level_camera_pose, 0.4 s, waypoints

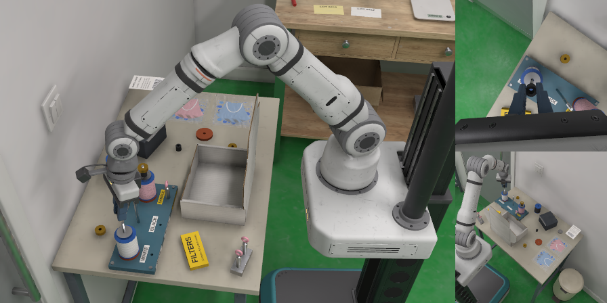R -262 1000 818, -15 99 -9, -49 1 87, 16. Base. Camera 1182, 0 70 72, 100 0 0
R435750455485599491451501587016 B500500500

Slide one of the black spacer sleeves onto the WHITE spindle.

R434754455486599492451500587009
